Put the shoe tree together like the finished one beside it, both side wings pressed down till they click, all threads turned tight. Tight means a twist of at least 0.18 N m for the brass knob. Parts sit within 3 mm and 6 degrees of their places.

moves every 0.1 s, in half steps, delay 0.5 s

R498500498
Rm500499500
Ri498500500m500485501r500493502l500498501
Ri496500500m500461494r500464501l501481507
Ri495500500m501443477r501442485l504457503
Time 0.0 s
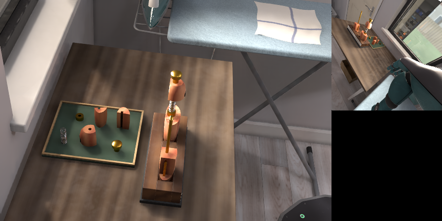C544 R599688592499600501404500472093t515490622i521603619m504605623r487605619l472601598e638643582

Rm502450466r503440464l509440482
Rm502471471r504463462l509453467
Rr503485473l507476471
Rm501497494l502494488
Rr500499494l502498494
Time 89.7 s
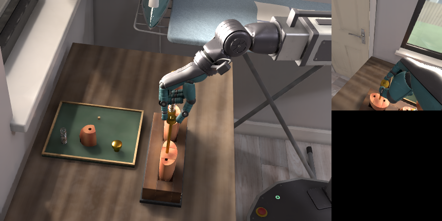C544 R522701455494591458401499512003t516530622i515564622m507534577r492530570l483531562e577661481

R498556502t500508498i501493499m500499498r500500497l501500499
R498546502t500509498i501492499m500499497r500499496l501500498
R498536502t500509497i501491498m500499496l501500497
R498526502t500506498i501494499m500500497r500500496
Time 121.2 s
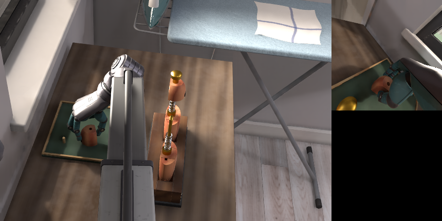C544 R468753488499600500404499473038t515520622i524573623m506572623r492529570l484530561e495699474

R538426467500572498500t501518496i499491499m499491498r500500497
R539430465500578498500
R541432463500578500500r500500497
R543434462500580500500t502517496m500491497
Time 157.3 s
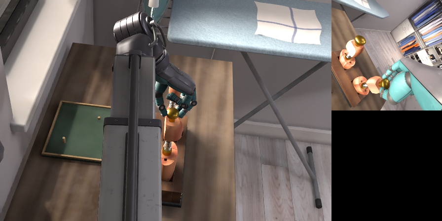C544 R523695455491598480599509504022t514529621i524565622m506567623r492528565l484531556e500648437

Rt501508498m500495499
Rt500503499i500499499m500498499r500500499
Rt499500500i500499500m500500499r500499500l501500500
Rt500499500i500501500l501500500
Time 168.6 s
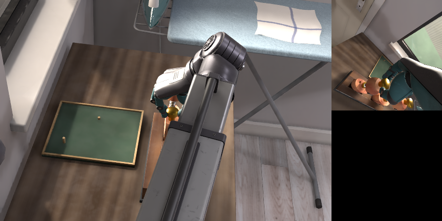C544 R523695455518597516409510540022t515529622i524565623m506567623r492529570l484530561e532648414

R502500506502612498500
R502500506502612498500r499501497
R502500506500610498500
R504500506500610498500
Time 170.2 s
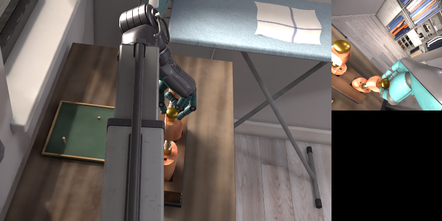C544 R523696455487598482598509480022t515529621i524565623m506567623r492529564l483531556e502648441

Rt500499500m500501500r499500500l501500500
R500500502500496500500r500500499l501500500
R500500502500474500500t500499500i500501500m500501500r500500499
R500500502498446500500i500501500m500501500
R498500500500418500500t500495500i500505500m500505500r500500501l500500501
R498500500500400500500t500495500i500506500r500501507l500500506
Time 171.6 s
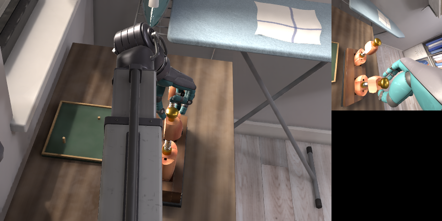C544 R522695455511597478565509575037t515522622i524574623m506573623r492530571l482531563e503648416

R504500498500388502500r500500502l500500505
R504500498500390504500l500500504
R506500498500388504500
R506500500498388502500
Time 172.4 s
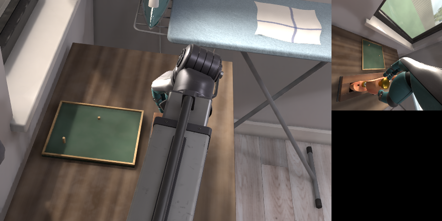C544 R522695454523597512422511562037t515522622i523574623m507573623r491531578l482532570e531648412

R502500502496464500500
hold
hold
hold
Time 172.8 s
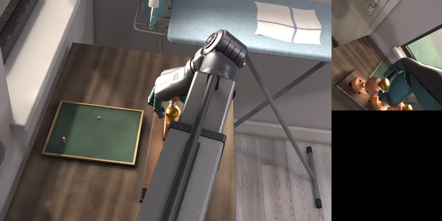C544 R523695455509596525401512489037t515522622i523574623m507573623r491531578l482532570e539648427

Rt500503500i500497500m500496500
Rt500507500i500493500m500495500
Ri500495500m500495500
Rt500504500i500495500m500495500
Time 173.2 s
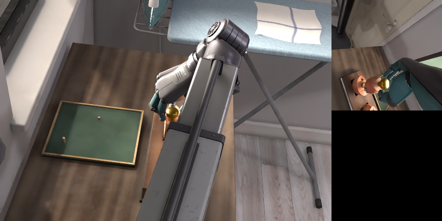C544 R523695455503597525406511467037t515522622i523574623m507573623r491531578l482532570e539647431

Rt500499500i500499500m500499500
Rt500506498i500496499m499497498r500499498l501500499
Rt501514495i499494498m499494497r500499496l501499497
Rt502518494i499492498m499492497l502499496
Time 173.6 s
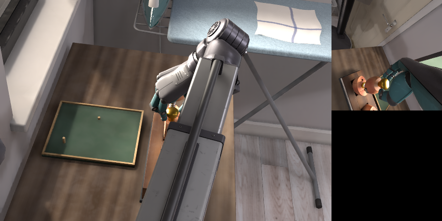C544 R523695455503597525406511467027t515527622i523568623m507569623r491531578l482532570e539647431

R502502500500512502500t502516495r500499496l502499496
R502502500500536502500i499492498r500499496l502500496
R500502500500564500500r500499496l501499496
R498502500500590500500r500499496l501499496
R498502500500606500500r500499496l500500496
R498502502502612500500r500499496
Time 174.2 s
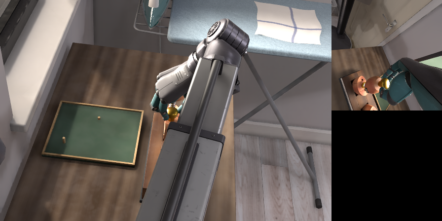C544 R523696455503597525405511470023t515529621i523566622m506567622r492530575l483531566e539648431

R498502504502612498500i499492499r500499496
R498502504502610498500t502515495r500500496l500501498
R500502506502612500500
R500502506502612500500r500500497
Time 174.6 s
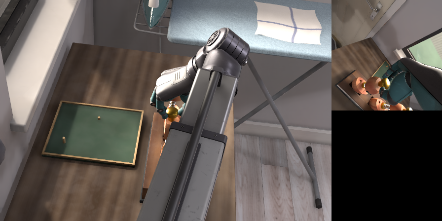C544 R523696454514597520402510519022t515529621i523566622m506567622r492529571l484530561e535648418

R500502506502612498500r500500497
R502502506500610498500
R504502506500610498500
R504502506500612498500
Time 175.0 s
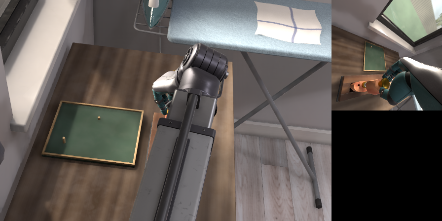C544 R523696454524597504447510584022t515529621i523566623m506567622r492529567l483531558e522649407

R504502506500612496500
R504502504498612498500
R506502504498612498500
R506502502498610498500
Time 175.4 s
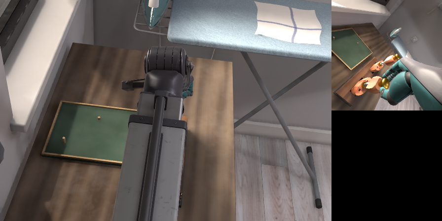C544 R523696455516597484533510594022t515529621i523566623m506567622r492529565l483531557e508649411

R506502502498600498500
R504500502498582500500
R504500502498554500500
R502500500496526500500
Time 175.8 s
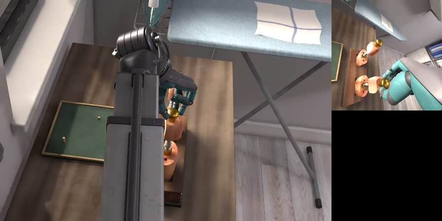C544 R523696455501598478587510549022t515529621i523566623m506567622r492529565l483531557e500648427

hold
hold
hold
Rt501508498i499496499m500496499r500500499
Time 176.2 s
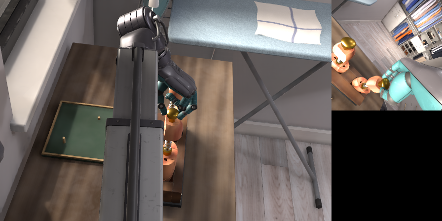C544 R523696455488598482599510486022t514529621i523566623m506567622r492529565l483531557e502648441

Rt500501500i500501500m500499500r500500501
Rt500499500m500501500r499500500
R502502502500496500500r500500499
R500502500504476500500t500499500i500501500m500501500r500500499
R500500500506452498500m500501500
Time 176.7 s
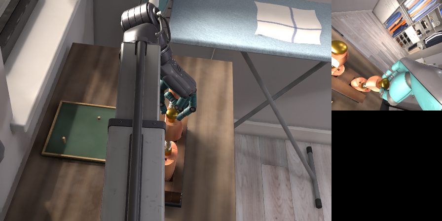C544 R523696455487597481597510480024t514528621i523567623m506568623r492529565l483531557e502648442

R500498498510426497500t500496500i500505500m500504500
R498500498512410497500i500504500
R500500496514402499500i500504500r500500502l500500502
R500502496514402501500t501498500r500501505l500500504
R502502496514402505500m501501500r500501505l500500509
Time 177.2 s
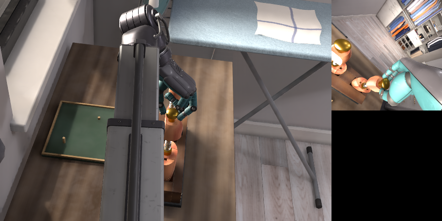C544 R523696455491598481600509497027t514526621i524568623m506569623r492529565l483531557e500648437

R502500496513400507500l500500505
R504500498513400509500r499501503l499501507
R506500500511404511500r499501503l500501506
R506500500509422509500r499501503l500501506
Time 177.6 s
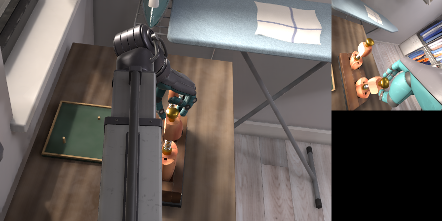C544 R522696455504599489573505568035t514523621i524573623m506572623r492529569l483531560e502649417

R506498502507444508500r500501503
R504498502504468506500r500501503
R502500502
hold
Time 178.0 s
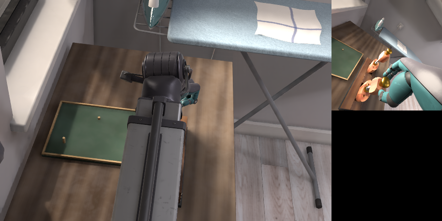C544 R523696454504600497519502598036t515522621i524573623m507573623r492530574l482531567e516650404

hold
hold
R502500504t500502501i500496500m500497500
Rt500506501i500495500m500495500
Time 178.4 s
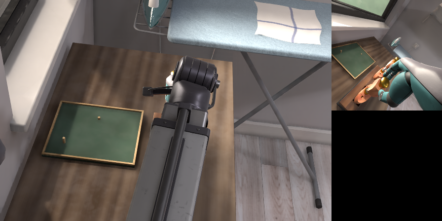C544 R523696454501600501492499600036t515522621i524573623m507573623r491532578l482532570e523651403

R500500504i500495500
Rt500505500i500495500m500495500
Rt500505500i500495500m500495500
Rt501505498i500497499m500498499
Rt502517494i499492498m499494497r500499496l501500498
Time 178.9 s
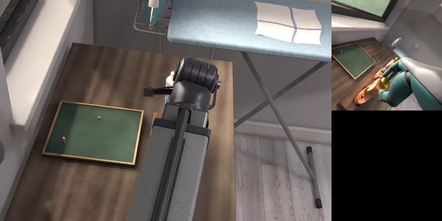C544 R523696455501600501493499600031t515524622i524570623m507570623r491532578l482532570e524651403

R502502502t503527488i498488496m499489495l502499496
Rt503527489i498486496m499488495r500499496
Rt504528488i498485496m500487495r500499496l502499496
Ri498484496m500486495r500499496l501499496
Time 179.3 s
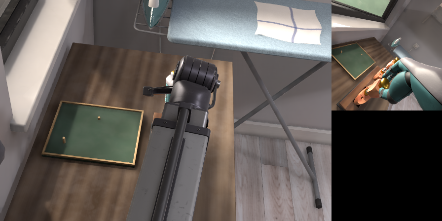C544 R523696455500600501493499600024t515528622i524566623m507567623r491532578l482532570e523651403

Rr500499496l501499496
Rt503526488m499487495r500499496l501500496
R500504504t503525489i498486496m499488495r500499496
R500506504t503523491i498487497m499489496r500499496l500500498
R502506504498506500500t503522491i498488497m500490496r500499496l500500498
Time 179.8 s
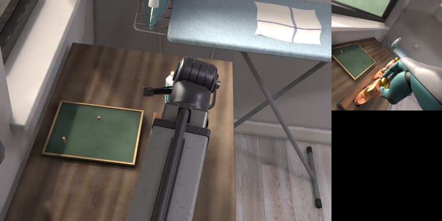C544 R523696455500600501493499600021t515530621i524566623m506566622r492530573l483530564e524651403

R502506504500512500500r500500496
R502506504500520500500t503522492r500500496l500501499
R500506502500526500500t503521492m500491497l500501499
R502506502498528500500r500500497
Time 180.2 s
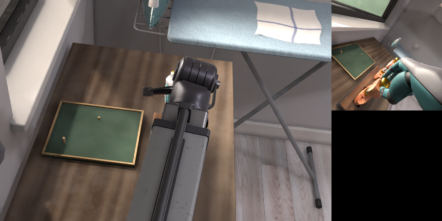C544 R523696455500600501493499600020t515530621i524565623m506566622r492529569l484530560e523651403

R502506502498528500500
R502506502500528500500
R502506502500528500500
R502506502500528500500t506521492m499490496
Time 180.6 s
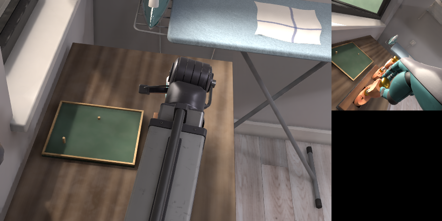C544 R523696455500600502506498600021t513530621i524565623m506566622r492529565l483531557e521651403

R502504502498530500500
R502504502498530500500
R500506502500528500500
R502506502500528500500t508522492i497488497m500489496
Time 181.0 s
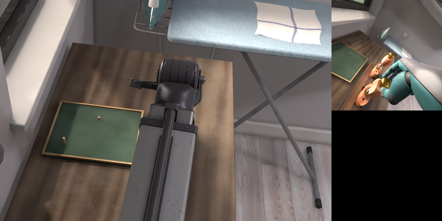C544 R523696455500600502525498597020t512530621i524565623m506566622r492529564l483531556e516651403

R502504502498530500500
R502504502498530500500
R502504502500528498500
R502504502500524498500
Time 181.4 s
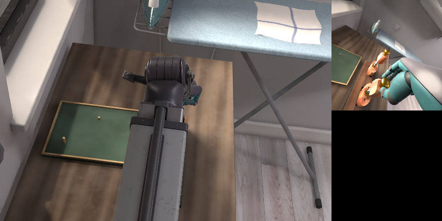C544 R523696455500600502546498589020t512530621i524565623m506566622r492529564l483531556e512651404

R502504502498518500500
hold
R502504502500504500500
Rt509521492
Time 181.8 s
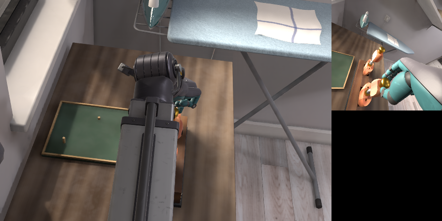C544 R523696455500600502561499579021t513530621i524565623m506566622r492529564l483531556e507651406

hold
hold
R504504500498508500500
R504504500498512500500
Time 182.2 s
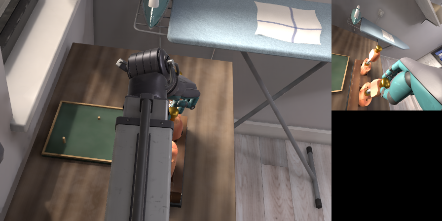C544 R522696456500600501567499574021t513530621i524565623m506566622r492529564l483531556e506651407

R502504502500518500500
R502504502500520500500
R502504502500520500500
R502504502498516500500
Rt510522492
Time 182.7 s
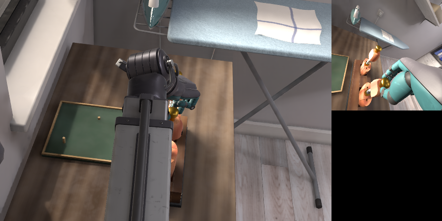C544 R523696455500600501569499572021t513530621i524565623m506566622r492529564l483531556e505651408

R502504502500504500500
hold
hold
R504504500498506500500
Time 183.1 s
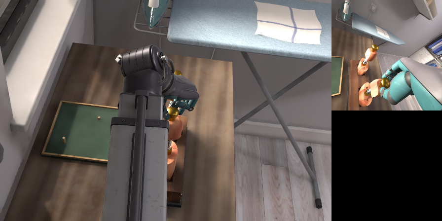C544 R522696455500600502577499563021t513530621i524565623m506566622r492529564l483531556e503651410

R504504500498512500500
R502504502500518500500
R502504502500522502500
R502504502500520502500
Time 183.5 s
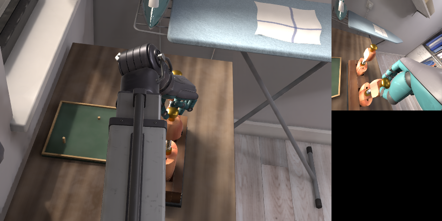C544 R522696456501600502579499562021t515530621i524565623m506566622r492529564l483531556e503651410

R502504500498516500500
hold
hold
R504504502
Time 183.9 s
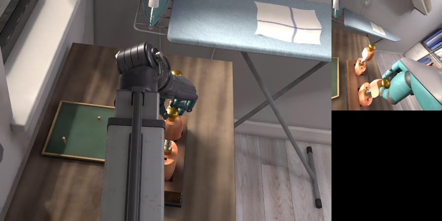C544 R522696456500600502585499553021t515530622i524564623m506566622r492529564l483531556e501651412

hold
R504504502500504500500
R504504502500508500500t509521492i498490497
R502504502500512500500
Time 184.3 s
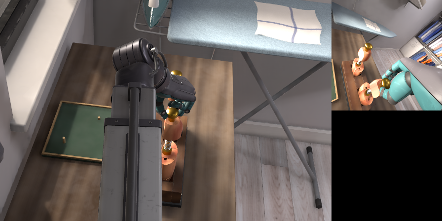C544 R522696455500600501588499548021t514529622i523564623m506566622r492529564l483531556e500651414

R502504502500518502500
R504504502498522502500t510522491
R504502500498520500500t506523491i498490497m499488495
R502502500500516500500t503524491i498490498m499487495
Rt497520492i499491498m500486495
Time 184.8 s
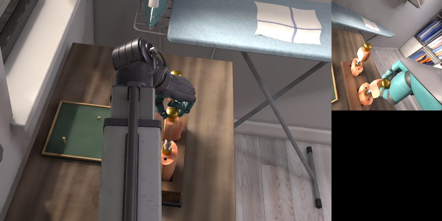C544 R522696456501600501590499544020t514529622i523564622m506566622r492529564l483531556e500651415

Rt495518493i500494499m501490497
Rt494499500i501502500m501501500r500500498l501500500
Rt494493503i501502501m500504503l501500499
Rt495491504i501503501m500504503r500501499l501500502
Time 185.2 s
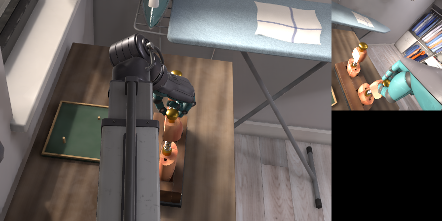C544 R522696455500600501595499532012t523535620i522559621m505565622r492529564l483531556e498651418

Rt496485505i501505501m500505503r499502513l499501514
Rt497486504
hold
R502498504t499492501i500505500m500504500r500501503l500501505
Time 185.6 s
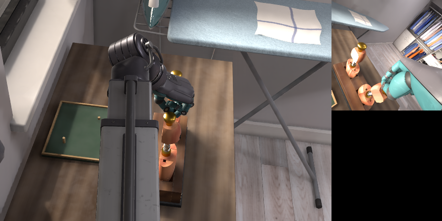C544 R522697456500600501595499531000t519545617i523558622m506558620r492529564l483531556e498651418

R500496504t499490500i500509500m500507500r500501502
R500496504t499490500i500510500m500510500
R500496504t500492500i500510500m500511500
R502498504t501496500m500507500
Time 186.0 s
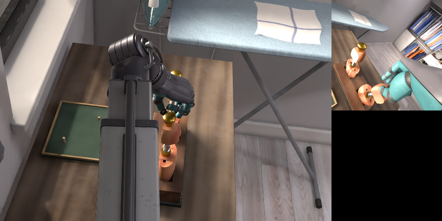C544 R522697456500600501595499531018t515530622i524563623m506563623r491531576l482531569e498651418

hold
hold
hold
hold
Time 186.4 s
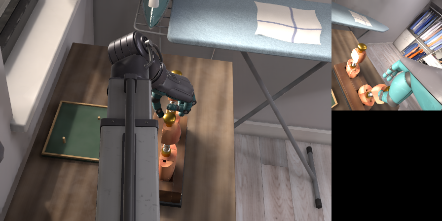C544 R522696456500600501595499531039t514519622i524573623m506574623r492532579l482532571e498650419

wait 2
R501500490498488500500
R498498480498476500500
R498496474500464500500
R500498476500456500500
R500500480498452502500
R501500486498454502500
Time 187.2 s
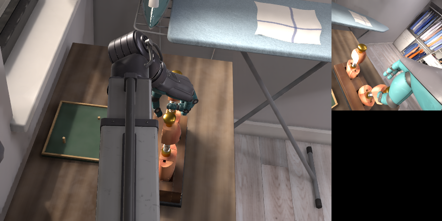C544 R522696456500600501595499532044t515518622i524577623m506577623r492532579l482532571e498650418

R502498494500464500500
R502498500500478500500
R502500502500490502500
R502502502500496502500
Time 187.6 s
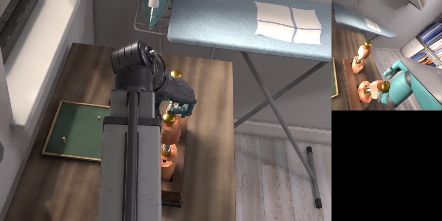C544 R521695451500600500582499557044t515518622i524577623m506577623r492532579l482532571e502650406

R502500502
hold
hold
hold
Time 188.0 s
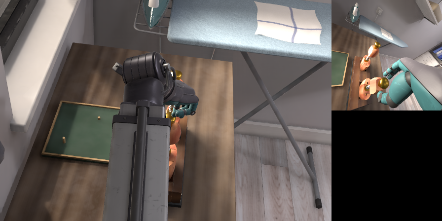C544 R521695449500600500567500574044t515518622i524577623m506577623r492532579l482532571e505650402

Rt500505500i500492500m500496500
Rt500509500i500491500m500493500
Rt500511500i500490500m500490500
Rt500501500m500498500
Rt500505498i500493499m500498499r500499498l501500499
Rt501510496i499491498m500497498r500499496l501500497
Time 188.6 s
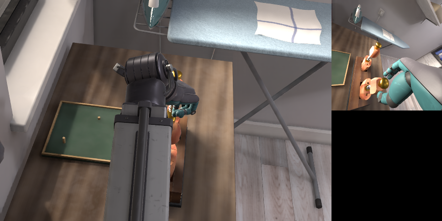C544 R521695449500600500566500575038t515520622i524573624m506575623r492532579l482532571e505650402

Rt500508498i499493499m500497499l502499496
Rt500506499r500499496l502499496
Ri499493499r500499496l502499496
Rr500499496l501499496
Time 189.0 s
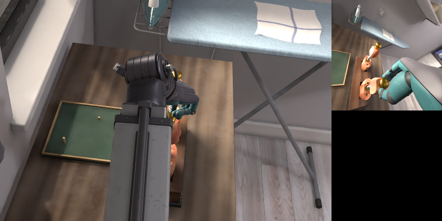C544 R521695450500600500566500575027t515526622i524566623m506569623r492531578l482532571e505650402

Rt501507498m500499500r500499496l501500497
Rr500499496l501500497
Rr500499496
Rt501508498i499493499r500499496l500500498
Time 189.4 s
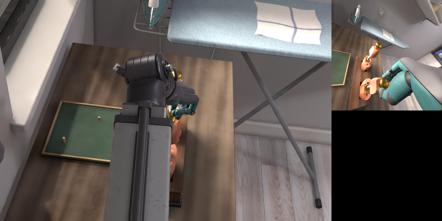C544 R521695450500600500567500575024t515527622i524565623m506567622r492530574l483531565e505650402

Rr500499496l500500498
Rr500500496
Rt501509498m500499500l501501498
Rr500500497
Ri499492498r500500497l500501499
R502502504t501510497m500499499
R505502512
